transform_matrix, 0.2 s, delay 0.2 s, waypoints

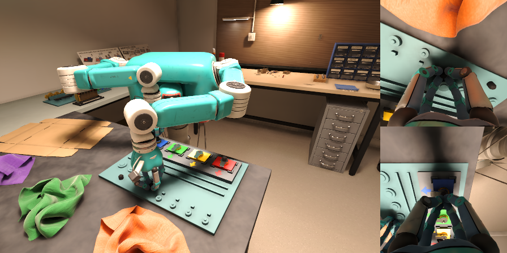R 369 40 875, 0 0 -100, -47 88 0, 0, tips 0 -6 123, 8 0 124, 0 7 124, -8 0 124. L 576 103 824, 0 0 -100, 80 -60 0, 10, tips 0 12 122, 12 0 123, 0 -12 122, -12 0 123. Base. Camera 954 319 1221, -86 -22 -46, -23 97 -3
right matrix: -0.884 -0.468 -0.002 0.369 -0.468 0.884 0.002 0.040 0.001 0.003 -1.000 0.875; gripper: 0.000; thumb: 0.000 -0.006 0.123; index: 0.008 0.000 0.124; middle: 0.000 0.007 0.124; ring: -0.008 0.000 0.124
left matrix: 0.604 0.797 -0.005 0.576 0.797 -0.604 0.000 0.103 -0.003 -0.004 -1.000 0.824; gripper: 0.010; thumb: 0.000 0.012 0.122; index: 0.012 0.000 0.123; middle: 0.000 -0.012 0.122; ring: -0.012 0.000 0.123
base: 0.000 0.000 0.000

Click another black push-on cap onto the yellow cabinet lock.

right matrix: -0.891 -0.454 -0.002 0.368 -0.454 0.891 0.003 0.040 0.000 0.003 -1.000 0.874; thumb: 0.000 -0.002 0.121; index: 0.002 0.000 0.121; middle: 0.000 0.000 0.120; ring: -0.002 0.000 0.121
left matrix: 0.604 0.797 0.000 0.576 0.797 -0.604 -0.008 0.103 -0.006 0.005 -1.000 0.835; gripper: 0.000; thumb: 0.000 0.003 0.118; index: -0.001 0.000 0.116; middle: 0.000 0.000 0.117; ring: 0.001 0.000 0.116
